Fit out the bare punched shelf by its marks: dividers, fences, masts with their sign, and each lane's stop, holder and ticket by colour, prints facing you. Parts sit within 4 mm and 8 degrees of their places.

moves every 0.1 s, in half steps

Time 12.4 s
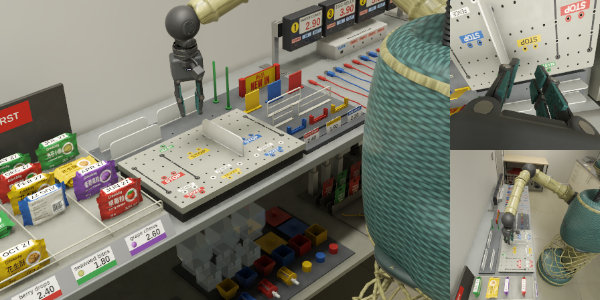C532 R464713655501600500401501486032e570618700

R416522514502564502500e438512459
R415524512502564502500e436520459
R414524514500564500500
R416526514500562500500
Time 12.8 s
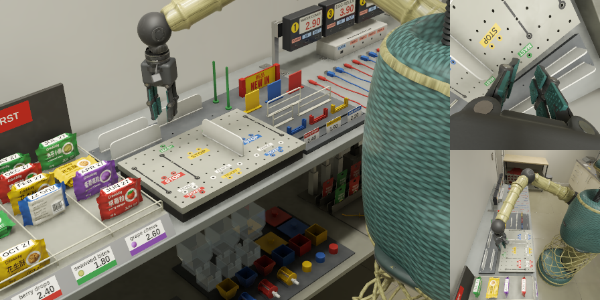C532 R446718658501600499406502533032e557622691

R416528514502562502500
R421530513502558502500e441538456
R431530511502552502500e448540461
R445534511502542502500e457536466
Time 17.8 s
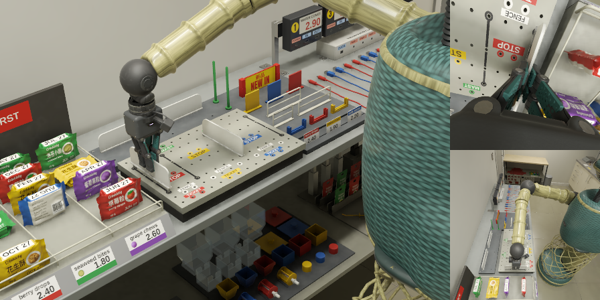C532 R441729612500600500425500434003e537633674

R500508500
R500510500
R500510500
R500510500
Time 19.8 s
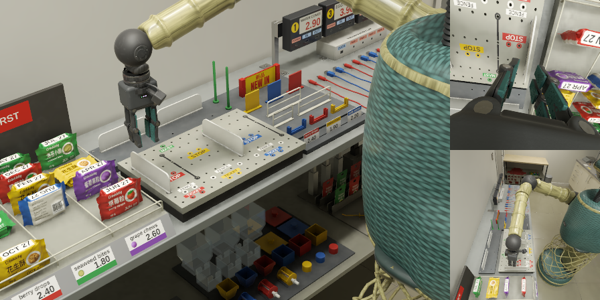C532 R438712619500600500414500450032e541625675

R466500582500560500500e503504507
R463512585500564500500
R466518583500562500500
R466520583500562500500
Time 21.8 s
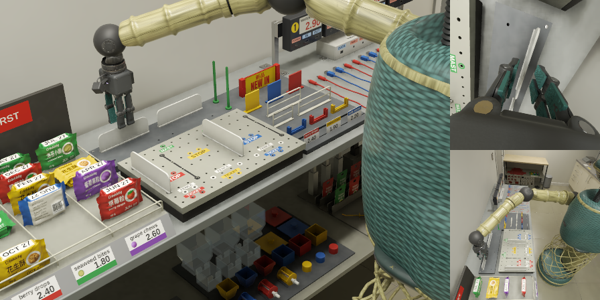C532 R416730673500600500434500575032e533645673

R502522500
R500536500
R500540500
R500534498
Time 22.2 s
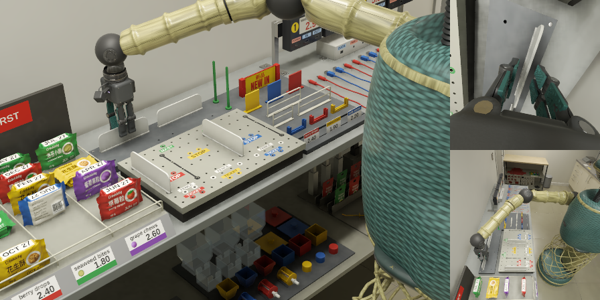C532 R416738673500600500434500575032e532648673

R500524500500500500468
R500512500
hold
hold
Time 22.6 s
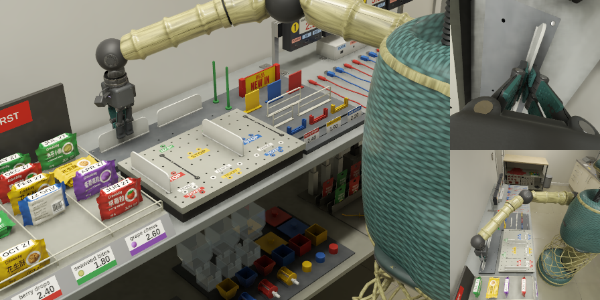C532 R416740673500600500434500575003e531650673

hold
hold
R500494500
R500476500
R505454497500498500500
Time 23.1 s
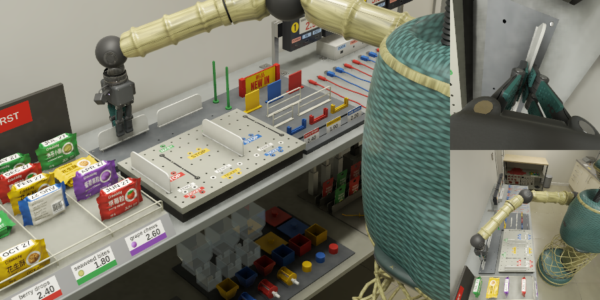C532 R416737673500600500434500575003e532649673

R517438481500482500500e520454513
R535432461498464500500e534442526
R550444445498448500500e541438531
R557464439500440500500e541450533
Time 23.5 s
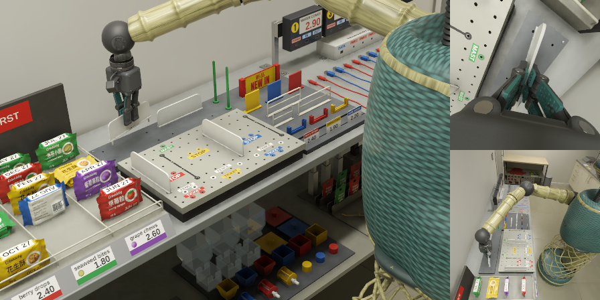C532 R424724664500600500415500552003e538637677

R560482433500436498500
R560490433498436498500
R562492433498434498500
R562496433498434500500e528484525
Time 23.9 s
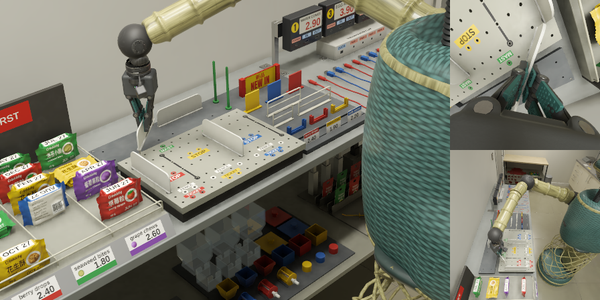C532 R435722652500600500401500513003e546629683

R560496433498434500500e526490525
R560500435498436498500e521492520
R560500433500436498500e518492515
R560504433500438498500e514496513
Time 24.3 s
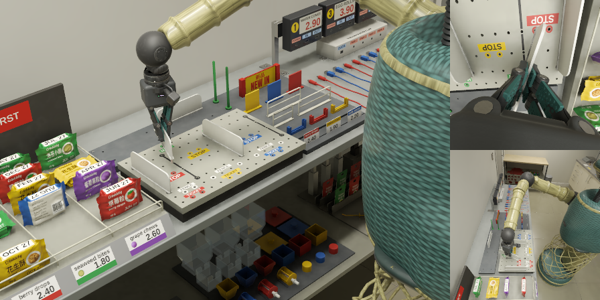C532 R450722636500600501408500461003e551626687

R552506444498446498500e512500512
R542514454498454498500e507506509
R528522468498470500500e499512506
R516528478500482500500e495514503
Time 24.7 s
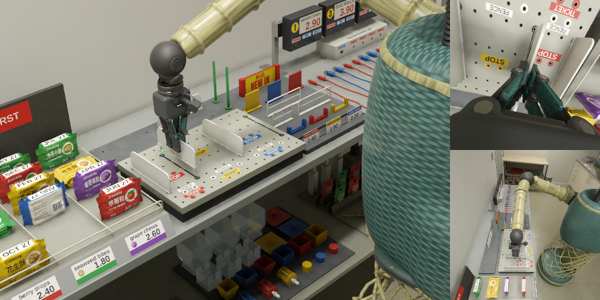C532 R458725627500600500423500436003e552627689

R508518491500492500500
hold
hold
hold
hold
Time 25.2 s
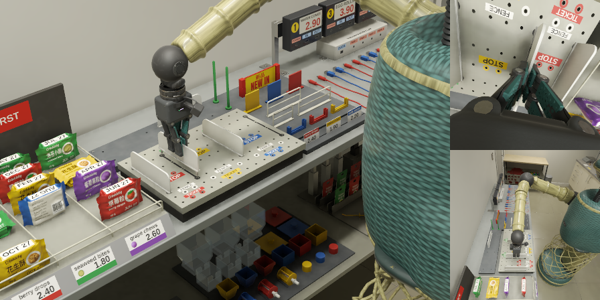C532 R458727627500600500425500434003e552628689

R500504498
R500508498
R500510498502500500500
R500510498
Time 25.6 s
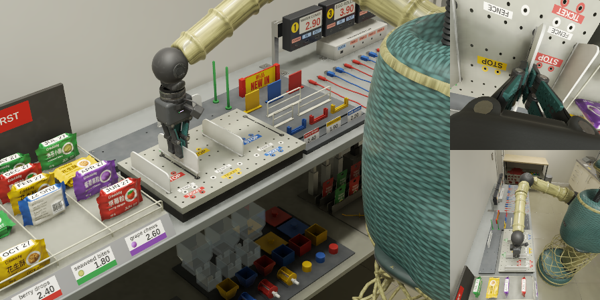C532 R458729626500600501425500434003e551628689

R500510498
R500510500
R500508500
R500508500
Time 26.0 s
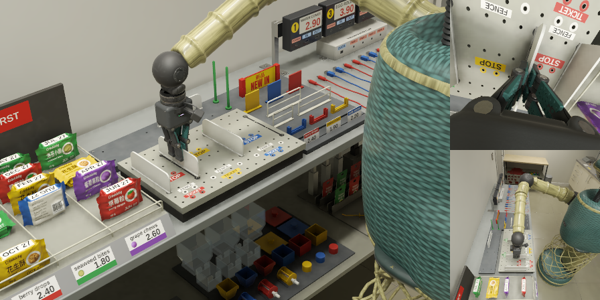C532 R458731626500600501425501434003e551629689

R500510500
R500510500
hold
hold
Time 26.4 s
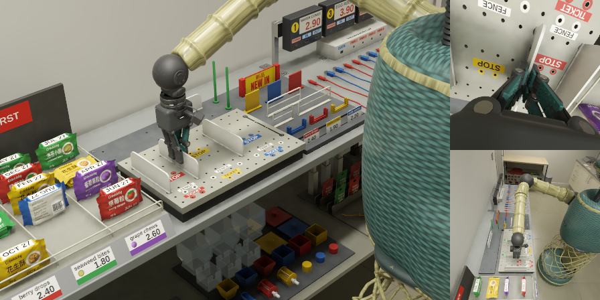C532 R458733626500600501425501434003e550630688

hold
R500500500500500500510
R500500500500500500506
hold
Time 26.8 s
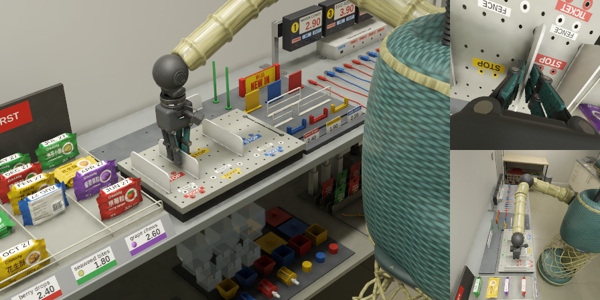C532 R458733626500600501425501434012e550630689

hold
R500488500500500500520
R500468500e508488501
R500440500e514476502
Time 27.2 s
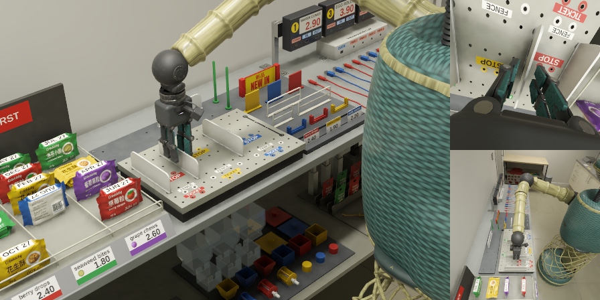C532 R458728626500600501425501434032e551628689

R502414500e520460499
R499412518500512500500e526456502
R498434550500530500500e533466512
R494464582500546500500e535478520
